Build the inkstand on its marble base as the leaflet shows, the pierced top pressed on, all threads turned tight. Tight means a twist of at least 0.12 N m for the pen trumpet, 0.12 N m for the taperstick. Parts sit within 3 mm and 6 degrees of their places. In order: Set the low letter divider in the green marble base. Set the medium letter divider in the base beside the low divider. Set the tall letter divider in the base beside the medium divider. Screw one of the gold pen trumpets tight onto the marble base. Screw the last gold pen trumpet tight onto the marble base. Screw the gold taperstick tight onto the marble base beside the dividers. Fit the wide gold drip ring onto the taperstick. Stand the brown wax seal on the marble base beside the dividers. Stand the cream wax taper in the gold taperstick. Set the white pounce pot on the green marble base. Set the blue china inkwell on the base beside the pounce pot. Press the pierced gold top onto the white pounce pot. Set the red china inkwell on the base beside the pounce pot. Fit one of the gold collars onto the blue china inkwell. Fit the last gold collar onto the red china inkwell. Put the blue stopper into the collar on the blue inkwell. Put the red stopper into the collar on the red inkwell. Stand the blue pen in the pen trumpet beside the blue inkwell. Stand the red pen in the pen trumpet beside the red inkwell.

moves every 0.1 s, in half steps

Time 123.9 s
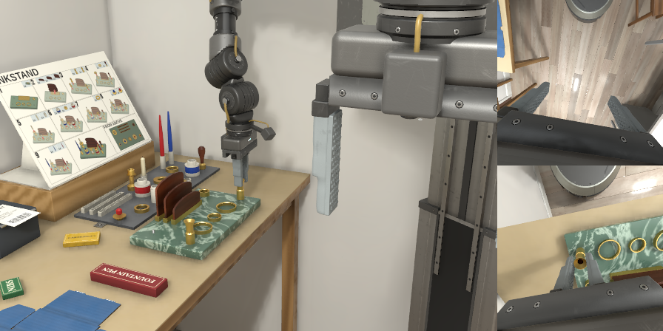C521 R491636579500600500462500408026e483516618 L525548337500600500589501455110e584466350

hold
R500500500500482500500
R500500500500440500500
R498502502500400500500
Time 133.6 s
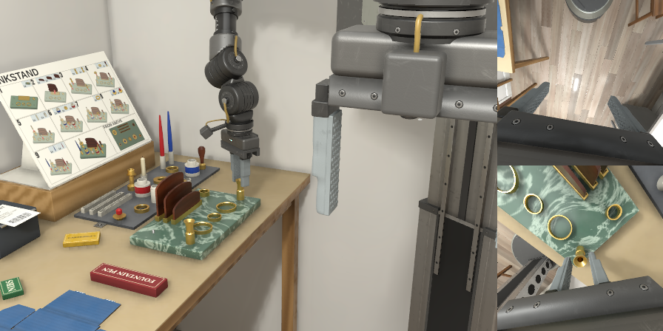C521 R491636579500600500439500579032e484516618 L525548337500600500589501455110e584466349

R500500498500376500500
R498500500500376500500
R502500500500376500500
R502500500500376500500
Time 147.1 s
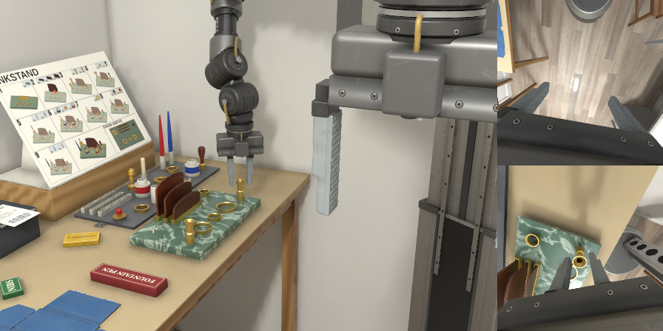C521 R491637579500600500597500525033e484516618 L525548337500600500589501455110e584466349

R500500500500376500500
R500500500500378500500
R500500500500376500500
R500500500500378500500
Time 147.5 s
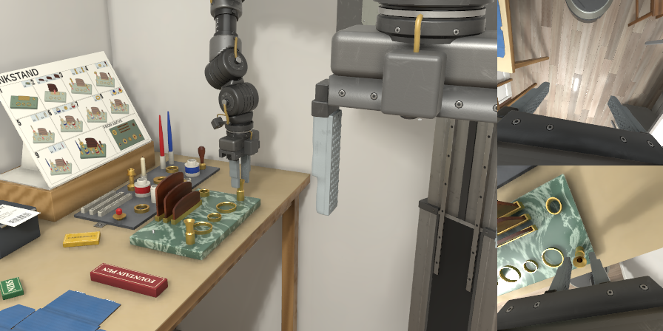C521 R491637579500600500547500588033e484517618 L525548337500600500589501455110e584466349

R500498500500376500500
R500498500500376500500
R500500500498376500500
R500500500498378500500
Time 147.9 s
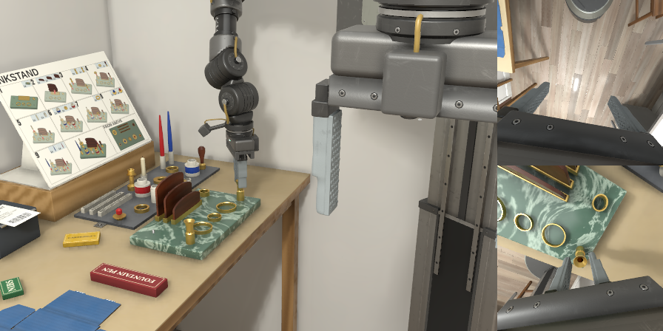C521 R491637579500600500467500594033e484516618 L525548337500600500589501455110e584466349

R502500500500376500500
R502500500500378500500
R500500500500378500500
R498500500500376500500
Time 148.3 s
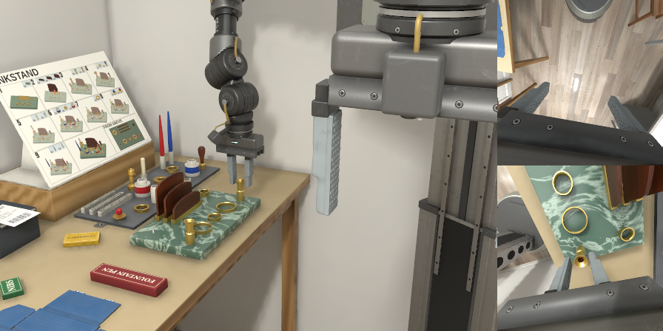C521 R491637579500600500408500539033e484516618 L525548337500600500589501455110e584466349

R500500500500376500500
R500500498498394500500
R502500500498436500500
hold
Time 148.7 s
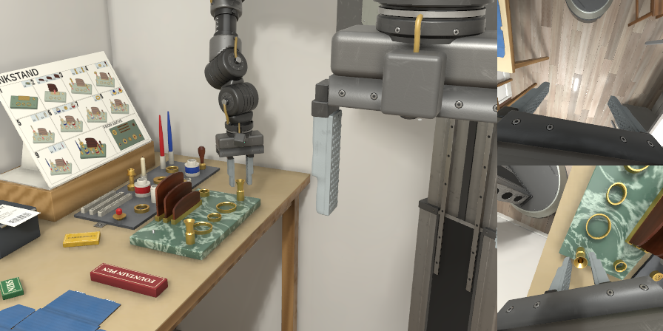C521 R491637579500600500404500472033e484516618 L525548337500600500589501455110e584466349

hold
R500500500500500500484
hold
hold
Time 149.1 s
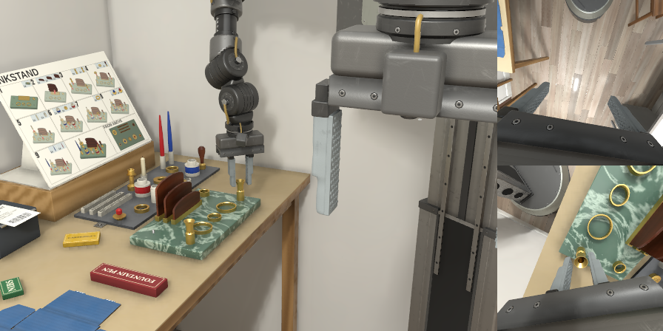C521 R491637579500600500404500471024e484516618 L525548337500600500589501455110e584466349

hold
hold
hold
R502500500500516500500
R502500500502556500490
